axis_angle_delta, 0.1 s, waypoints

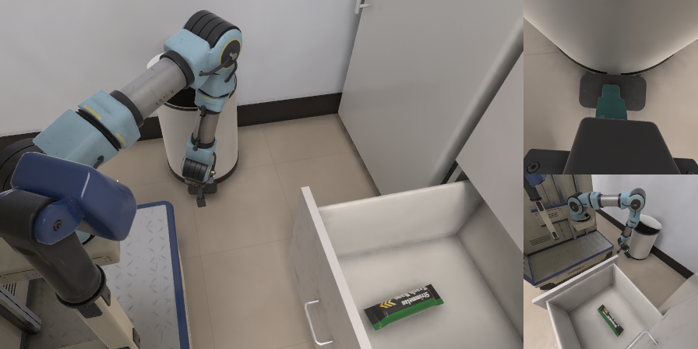R 506 -388 50, 45 -3 -89, -17 -99 -5, 0. Camera -294 -365 1064, 61 -17 -77, -23 -97 3

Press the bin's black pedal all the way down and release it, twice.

position: 0.0 0.0 -1.1; rotation: 0.24 0.94 -0.26 0.3; gripper: 0.1
